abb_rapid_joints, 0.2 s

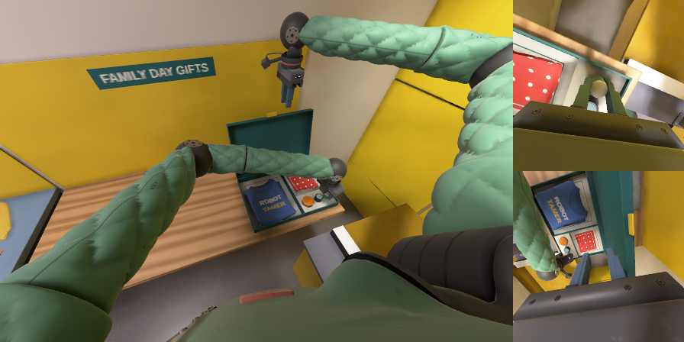R joints 106 61 -98 113 99 -93 -38, 703 -334 410, 0 0 -100, 100 1 0, 30. L joints 73 -18 -105 84 67 -66 29, 468 -492 43, 4 -24 -97, -98 -18 0, 27. Torso joints 768. Base. Head -18 48. Camera 139 -34 724, 63 -20 -75, -31 -95 0
T_ROB_R: MoveAbsJ [106.1,60.8,-97.6,113.1,99.4,-92.9,-38.3], vmax, fine, tool0;
T_ROB_R: g_MoveTo 29.8;
T_ROB_L: MoveAbsJ [72.7,-17.8,-105.4,84.2,66.9,-66.2,28.6], vmax, fine, tool0;
T_ROB_L: g_MoveTo 26.9;
Set_torso [767.7];
Set_base [0.0,0.0,0.0];
Set_head [-18.0,47.9];

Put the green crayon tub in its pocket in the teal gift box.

T_ROB_R: g_MoveTo 30.3;
T_ROB_L: MoveAbsJ [72.5,-17.9,-105.5,84.0,66.9,-66.2,28.6], vmax, fine, tool0;
T_ROB_L: g_MoveTo 20.6;
